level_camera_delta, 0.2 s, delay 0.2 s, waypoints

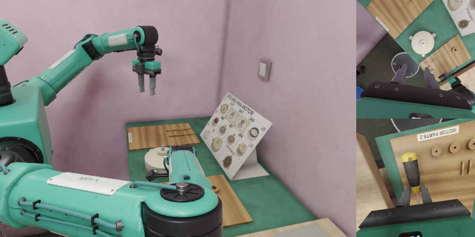R 17 585 568, -1 100 1, -22 -2 97, 26. L -118 279 892, -1 100 0, 79 0 -61, 48. Base. Camera 651, 1 41 91, 100 -2 0

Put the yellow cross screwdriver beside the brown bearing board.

R501531499499500499489 L500500501500499500499 B500499500
